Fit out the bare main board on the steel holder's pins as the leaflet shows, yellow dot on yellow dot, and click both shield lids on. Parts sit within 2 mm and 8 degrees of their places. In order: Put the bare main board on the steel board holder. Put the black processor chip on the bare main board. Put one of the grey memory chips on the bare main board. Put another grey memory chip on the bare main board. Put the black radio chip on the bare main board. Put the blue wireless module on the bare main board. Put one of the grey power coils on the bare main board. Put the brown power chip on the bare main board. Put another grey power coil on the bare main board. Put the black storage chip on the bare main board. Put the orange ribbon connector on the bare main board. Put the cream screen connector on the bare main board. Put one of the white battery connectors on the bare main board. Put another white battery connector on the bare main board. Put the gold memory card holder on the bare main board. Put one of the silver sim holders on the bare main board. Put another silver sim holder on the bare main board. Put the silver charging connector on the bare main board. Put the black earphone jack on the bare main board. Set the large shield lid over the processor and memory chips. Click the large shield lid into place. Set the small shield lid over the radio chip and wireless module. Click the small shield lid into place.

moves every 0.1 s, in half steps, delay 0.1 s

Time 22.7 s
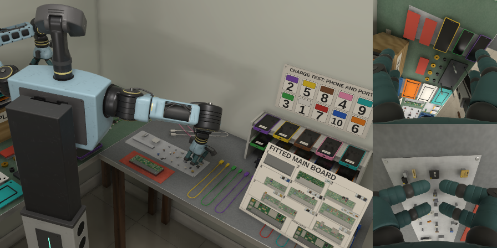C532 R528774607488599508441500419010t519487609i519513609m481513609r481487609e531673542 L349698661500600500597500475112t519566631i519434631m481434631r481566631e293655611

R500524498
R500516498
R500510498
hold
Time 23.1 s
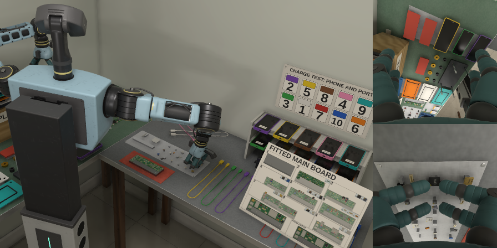C532 R528778607488599508443500418010t519487609i519513609m481513609r481487609e531674544 L350698661500600500597500475112t519566631i519434631m481434631r481566631e293655611

hold
R498500498
Rt500505500i500495500m500495500r500505500
hold
Rt500505500i500495500m500495500
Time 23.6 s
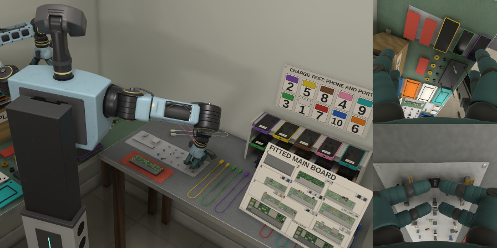C532 R528778607488599508443500418005t519490610i519511609m481510609r481490609e531674544 L349698661500600500597500475112t519566631i519434631m481434631r481566631e293655611

Rt500499500i500501500m500495500r500505500
Rm500495500r500505500
Rt500502499i500498499m500500499r500500499
Rr500499499
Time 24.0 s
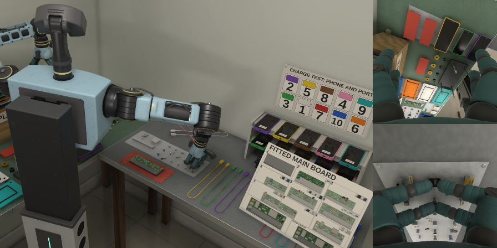C532 R528778607488599508443500418005t519490609i519511609m481507609r481493609e531674544 L349698661500600500597500475112t519566631i519434631m481434631r481566631e293655611

Rm500501499r500499499
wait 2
R500496498
R498490498
R486482498
R470474497
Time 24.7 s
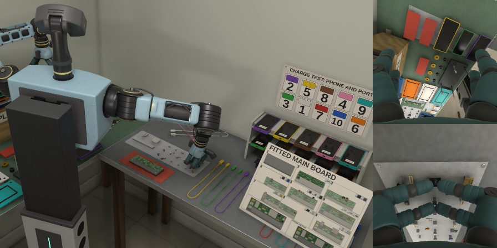C532 R528777607488599508443500418004t519491610i519511610m481508609r481492608e531673543 L350698661500600500597500475112t519566631i519434631m481434631r481566631e293655611

R442472494
R414474494
R388478491
R374482491e502494512
